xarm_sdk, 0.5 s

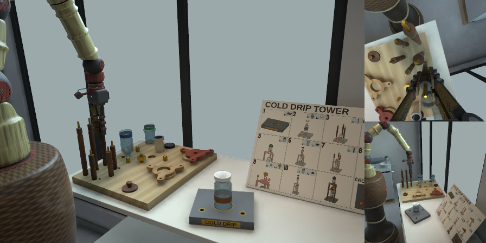R 474 256 995, 0 1 -100, 0 100 1, 20. Base. Camera -122 -916 1403, 64 71 -29, 73 -68 -4
arm.set_servo_cartesian([473.8, 255.9, 995.3, 179.5, 0.1, 179.8])
arm.set_gripper_position(127)
base.move(0.0, 0.0, 0.0)

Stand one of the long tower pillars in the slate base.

arm.set_servo_cartesian([474.5, 256.0, 1004.6, 179.5, 0.1, 179.8])
arm.set_gripper_position(64)
base.move(0.2, 0.0, 0.0)
